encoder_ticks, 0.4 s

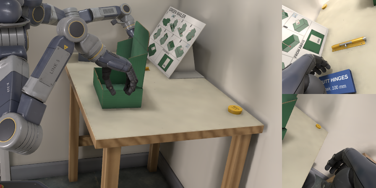R joints 72 58 -46 129 63 -99 20, 410 -275 972, 17 3 -98, 97 15 17, 25, tips 15 27 124, 21 66 125, 4 66 125, -13 67 122, -28 69 109. L joints 54 78 -58 27 92 -84 -78, 570 510 832, 0 0 -100, -71 71 0, 72, tips 15 -3 125, 21 -90 126, 4 -89 125, -12 -90 121, -27 -92 108. Torso joints 468. Base. Camera 292 -1249 1389, 17 90 -40, 99 -14 9
2868,2711,1527,3516,2762,917,2273,25,15,27,124,21,66,125,4,66,125,-13,67,122,-28,69,109,2666,2934,1391,2354,3093,1087,1163,72,15,-3,125,21,-90,126,4,-89,125,-12,-90,121,-27,-92,108,468,0,0,2048

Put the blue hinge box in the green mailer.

2868,2711,1527,3516,2762,917,2273,25,15,26,124,21,66,125,4,66,125,-13,66,121,-28,69,109,2664,2917,1393,2348,3085,1103,1154,60,15,-9,125,21,-85,126,4,-82,125,-12,-87,121,-27,-86,110,468,0,0,2048
